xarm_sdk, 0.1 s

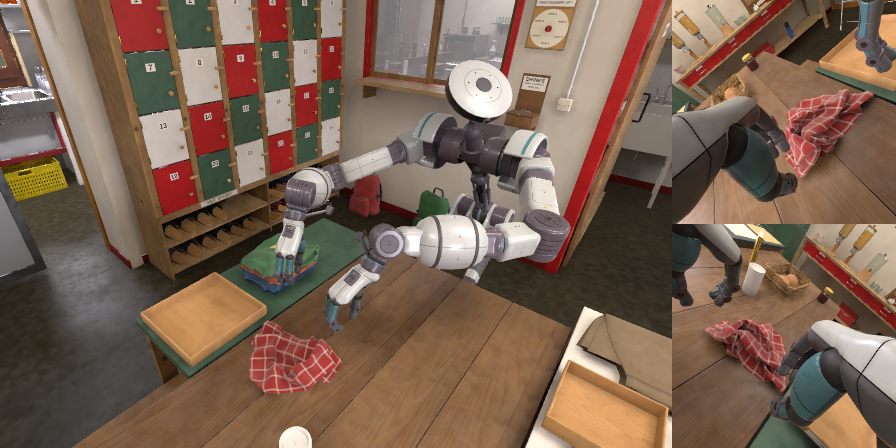R 961 -152 175, -2 1 -100, 94 33 -2, 35, tips 22 30 153, 30 86 155, 6 86 154. L 978 76 152, -2 0 -100, -98 18 2, 35, tips 21 -30 153, 30 -86 154, 6 -86 154. Base. Camera 1568 564 902, -64 -57 -51, -67 74 2
right.set_servo_cartesian([961.4, -151.9, 175.0, -179.1, -0.7, 109.5])
right.set_gripper_position(249)
right.move_thumb(21.7, 30.3, 153.0)
right.move_index(29.9, 85.6, 154.5)
right.move_middle(5.9, 85.7, 154.1)
left.set_servo_cartesian([978.3, 75.9, 151.9, 179.0, -0.1, -100.5])
left.set_gripper_position(252)
left.move_thumb(21.3, -30.2, 153.2)
left.move_index(29.6, -86.0, 154.4)
left.move_middle(6.0, -85.7, 154.2)
base.move(0.0, 0.0, 0.0)

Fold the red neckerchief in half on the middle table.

right.set_servo_cartesian([992.7, -156.0, 145.3, -179.5, -0.3, 105.1])
right.move_thumb(21.8, 30.2, 153.0)
right.move_index(29.8, 85.6, 154.5)
right.move_middle(5.8, 86.3, 154.2)
left.set_servo_cartesian([998.6, 86.4, 131.1, 179.7, 0.0, -99.8])
left.move_thumb(21.4, -30.1, 153.2)
left.move_index(29.6, -86.1, 154.4)
left.move_middle(6.0, -86.3, 154.3)
